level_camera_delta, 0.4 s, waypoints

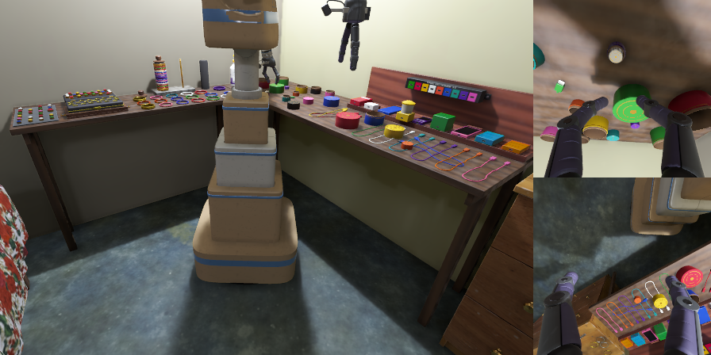R 229 108 876, 0 100 0, 1 0 100, 126, tips 0 -74 146, 0 74 147. L 42 335 1744, 22 95 22, -72 1 69, 41, tips 0 29 146, 0 -28 147. Base. Camera 1142, 1 49 87, 100 -3 0

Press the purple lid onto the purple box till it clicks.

R500500501500500500500i500500500 L585509635477499523501t500500500i500499500 B500500500
